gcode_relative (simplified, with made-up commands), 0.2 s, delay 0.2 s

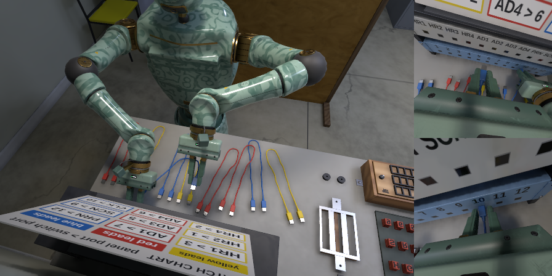R 713 -24 62, 76 0 -66, -2 -100 -2, 21. L 635 163 186, 71 -1 -70, -1 -100 0, 14. Base. Camera 904 270 805, -55 -14 -82, -22 97 -2

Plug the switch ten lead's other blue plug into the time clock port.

T1 G91 G1 X-0.6 Y1.5 Z0.1 A0.0 B0.0 C-0.4 S0.0
T2 G91 G1 X0.0 Y0.0 Z0.0 A0.0 B0.0 C0.0 S0.3
